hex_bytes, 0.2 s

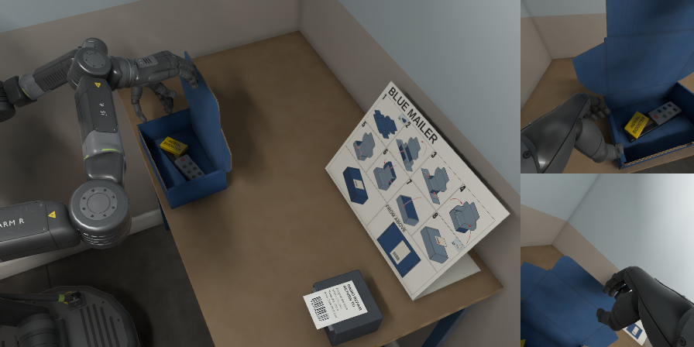R -180 773 870, 40 89 20, 75 -45 49, 31, tips 15 24 124, 21 70 125, 4 71 125, -12 71 122, -28 73 109. L -284 992 1004, 25 84 -49, -87 -4 -50, 60, tips 19 -9 124, 21 -84 125, 4 -83 125, -13 -85 121, -27 -88 109. Base. Camera 1941, 0 78 62, 100 0 0

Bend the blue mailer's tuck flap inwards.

7FC94B83094B82E7BDA688017CC7FD80081A7FC80080080080080080080080080080080080080080080086D80381A7FF8017F3800800800800800800800800800800800800800
